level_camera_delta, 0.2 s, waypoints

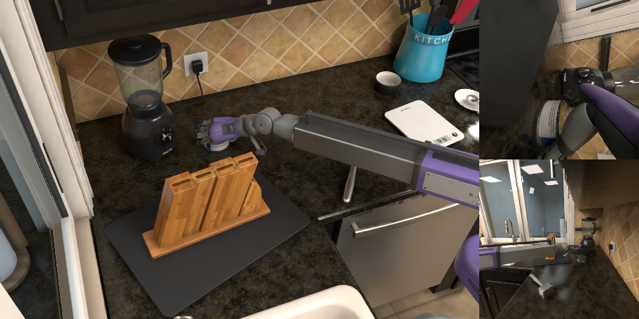R -80 1093 1150, -28 76 59, -95 -13 -27, 93, tips 15 -9 122, 21 104 119, 4 105 123, -12 106 119, -28 100 99. Camera 1116, 0 72 70, 100 0 0

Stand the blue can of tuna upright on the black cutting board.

R500500500500500500496t500506500i500497501m500496500r500494500l500500500
